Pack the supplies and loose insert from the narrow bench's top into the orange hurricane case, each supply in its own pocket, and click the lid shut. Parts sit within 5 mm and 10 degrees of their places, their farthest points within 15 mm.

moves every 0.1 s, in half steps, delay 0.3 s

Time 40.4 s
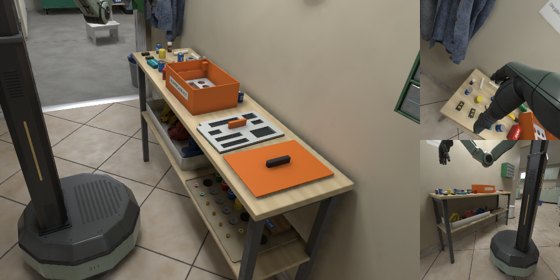C533 R411591720500600500589500545115t519487648i527625649m505626650r484626645e378586635

hold
Rm500498500
Ri497500500m500477498r500488501
Ri495500500m501448482r500451492
Ri493500499m502435455r502429465
Rm502452449r503439437
Rm502478463r503470444
Rm501495485r501494468
Rm501498492
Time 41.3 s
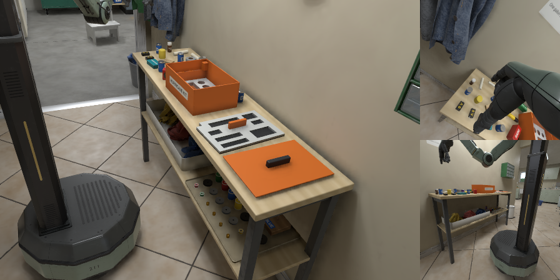C533 R411591720500600500589500545087t519487648i521623649m506564620r484564626e378586635

Ri499500500m500500494
R501512502500492500500t500503501i500497500
R502532503500480500500t500507501i500494500
R503544505500470500500t500510501i500491500
R504546507500466500500t500511501i500491500
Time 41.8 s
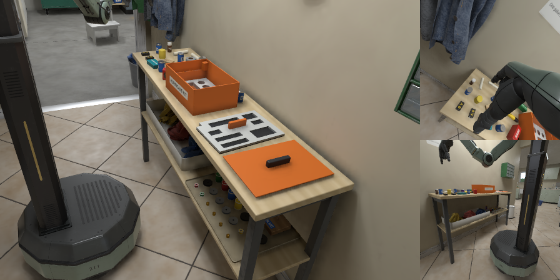C533 R411591721500600500589500546080t520487647i520620650m508553591r486549580e378586635

R503544508501466502500t500511500i500490500
R502542506503464501500t500511500i500489500
R503538505502464499500t500510500i500489500
R503536505500464500500t500510500i500489500
R502536503501464502500t500510500i500489500
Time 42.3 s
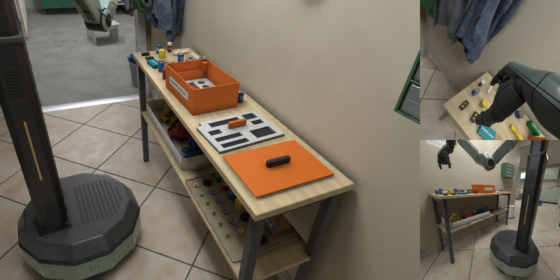C533 R412603722500600500572500570058t520502649i520606650m508553590r486549580e380592628

R502536503501466502500t500509500i500489500
R503534505501466502500t500509500i500495500
R503534505500464500500t500510500i500495500
R503534505502464499500t500500499i500499500
R503534505503466501500t500506499i501489498m500500498r500500498
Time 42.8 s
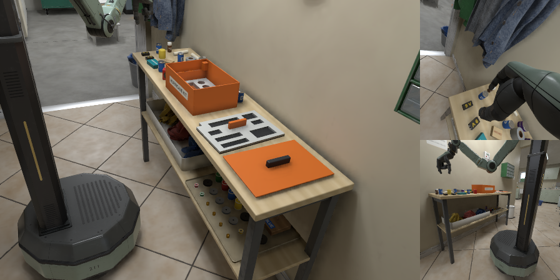C533 R412614724500600499543500590035t520517649i520589650m508553590r486549580e384596622

R502536503501466502500t500501500i500498500m500499500r500500499
R503538505500464500500t500504500m500500501
R502538506500464500500t499500500i499502500m500500501r500500501
R503540505501466502500t501511498i501489498m500500498r500500499
R503546505501466502500t500501500i499500500m500501500r500500501
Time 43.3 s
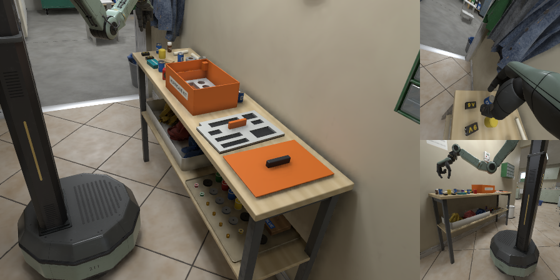C533 R413624725500600500510500599024t520524649i520583650m508552589r486549579e388597619

R503550505501464502500t500502500i500499500m500500501
R503560505500464500500t499497501i499506501r500500501
R503572508500466500500
R503574505500474500500
R503564505503484501500
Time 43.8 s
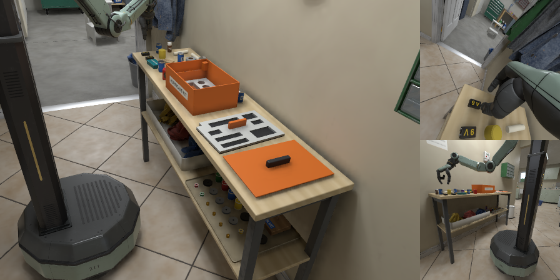C533 R414637727500600500475500597020t520528648i520582650m508552589r486548580e393595620

R501544502
R500516500500498500500
hold
hold
R499502498
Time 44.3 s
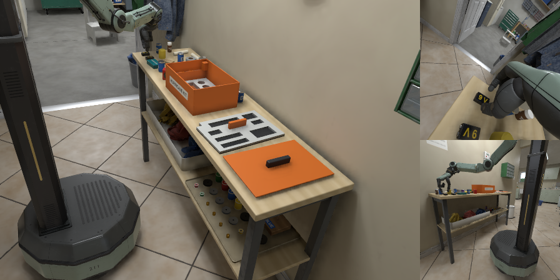C533 R414653728500600500459500591022t519527649i520584650m508552590r486549580e397591624

hold
hold
R500500500
R499514498
R499526498502500499500t500503500i500498500
R499528498t500504500i500497500m500500499r500500499
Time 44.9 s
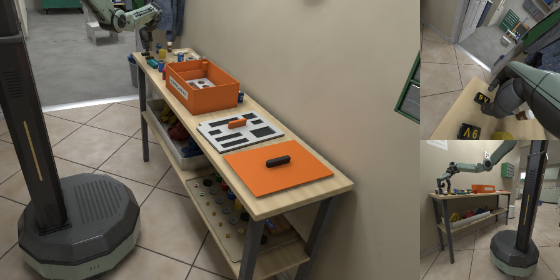C533 R414653728500600500458500591022t519527649i520584650m508552590r486549580e397590624

R500522500t501509499i501493499m500500497r500500497
Rt500501500i500499500m500501500r501500500
R502502499m500500501r500500501
Rt500499500i500500501
Rt500504500i500496500
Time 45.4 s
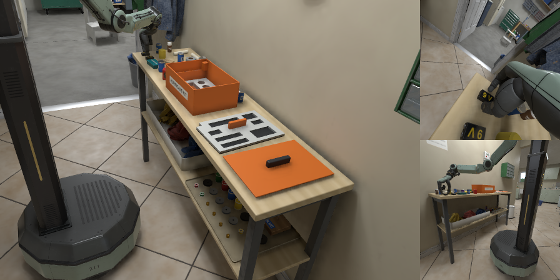C533 R414659728500600500458500591016t520531649i520581650m508552589r486549579e397590624

Ri500495500
Ri501494500
Rt500503500
Rt500503499i501495499m500500499r500500499
Rt501509498i501491497m500500496r500500496
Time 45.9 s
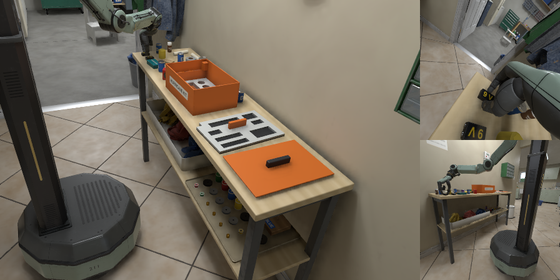C533 R414659728500600500458500591012t520534648i520578650m508552590r486549580e397590624

Rt501513496i502487495
Rm500500496r500500496
Rt501515496i502487496m500500496r500500497
Rm500500496r500500497
Rm500500496r500501497
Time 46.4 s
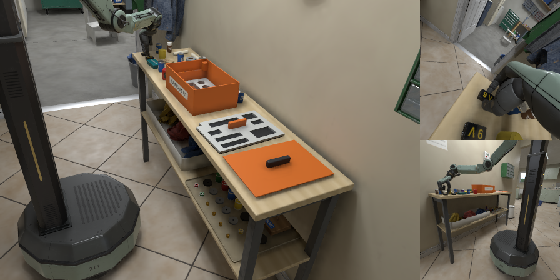C533 R414659728500600500458500591009t520535648i521575650m508552587r486549577e397591624

Rm500500496r500501497
R500494500
R501464497500502500500t502513497m500500496r500501497
R503432491
R509414480500506500500
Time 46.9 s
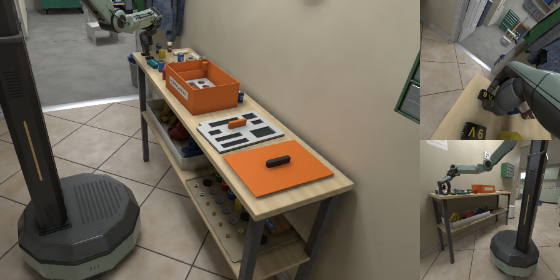C533 R414659728500600500458500591009t520536648i521576650m508552581r486549572e397591624

R514412467498508501500m500501498r500501498
R521416455497512499500
R530426440497518499500
R534436428497522499500
R542446413497528499500
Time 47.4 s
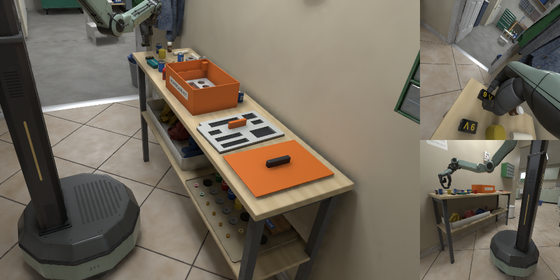C533 R416641724500600501462499593009t520536648i521576650m508553577r486551569e396594620

R547456400497534499500
R552468390497540499500
R555478386497544499500
R557488382494546499500
R557496382494548499500
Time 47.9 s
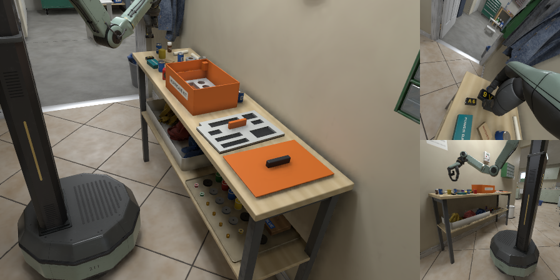C533 R426624702502600500485500599009t520536648i521576650m508554575r486551568e395603606

R557500382494552499500
R556502380494554499500
R556502380494556499500
R556502385494556499500
R556502388493556500500
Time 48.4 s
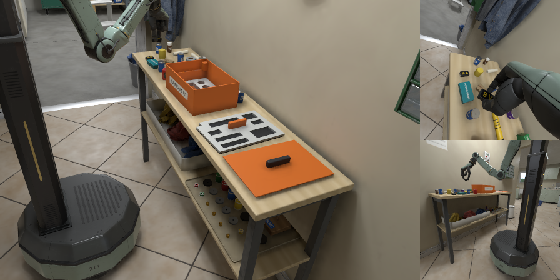C533 R441621670502600498530502595009t520536648i521576650m508554575r486551568e390612587

R554502389494556502500
R554500389496554500500
R554500389494554499500
R554500389493556500500
R552502390494556502500
